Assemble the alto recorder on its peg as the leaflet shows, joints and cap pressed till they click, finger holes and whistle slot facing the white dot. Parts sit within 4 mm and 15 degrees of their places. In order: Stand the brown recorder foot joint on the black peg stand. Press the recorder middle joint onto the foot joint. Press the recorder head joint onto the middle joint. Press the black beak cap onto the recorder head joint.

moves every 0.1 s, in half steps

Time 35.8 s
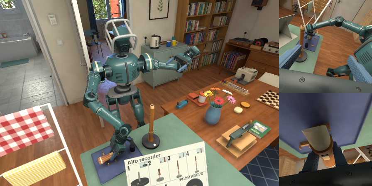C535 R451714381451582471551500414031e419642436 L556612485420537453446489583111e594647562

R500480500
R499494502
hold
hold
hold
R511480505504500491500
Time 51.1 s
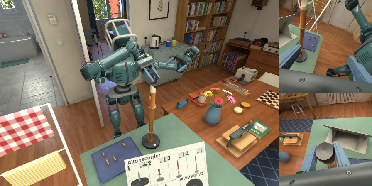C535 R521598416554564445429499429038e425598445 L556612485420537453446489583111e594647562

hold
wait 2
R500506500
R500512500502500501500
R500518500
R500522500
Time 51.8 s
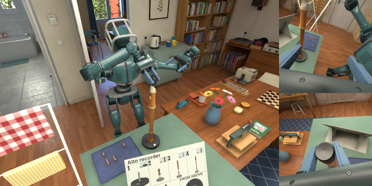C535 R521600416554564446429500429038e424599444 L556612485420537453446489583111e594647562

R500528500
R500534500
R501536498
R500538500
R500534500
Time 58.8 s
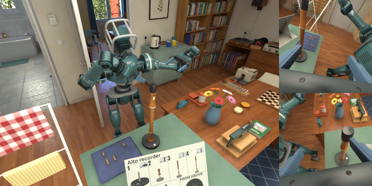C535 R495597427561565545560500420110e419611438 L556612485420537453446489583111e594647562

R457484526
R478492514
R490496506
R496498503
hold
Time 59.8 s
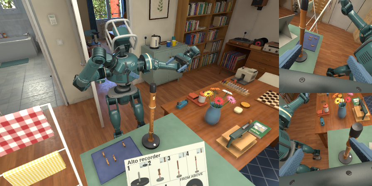C535 R489594431561565546560500420110e413612438 L556612485420537453446489583111e594647562

hold
hold
hold
hold
hold
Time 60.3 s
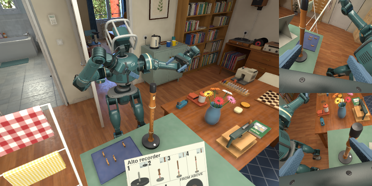C535 R489594431561565546560500420110e413612438 L556612485420537453446489583111e594647562

done
